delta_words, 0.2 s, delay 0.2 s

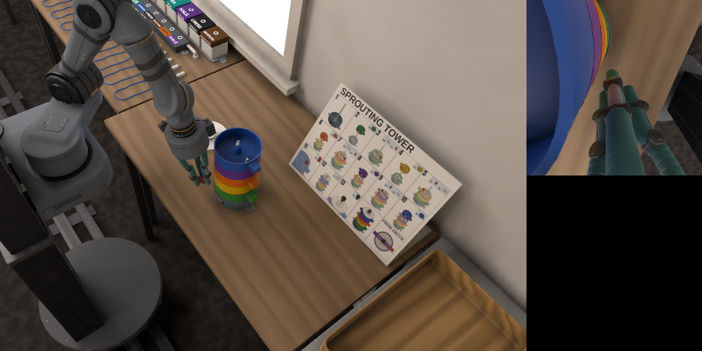R -93 1010 734, 18 98 -3, 8 -4 -100, 20. Base. Camera 1092, 6 80 60, 100 -8 0

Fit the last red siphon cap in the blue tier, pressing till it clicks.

R right 11 up 40 near 44 tipaway 8 cw 36 tipleft 3 close 4 B500500500
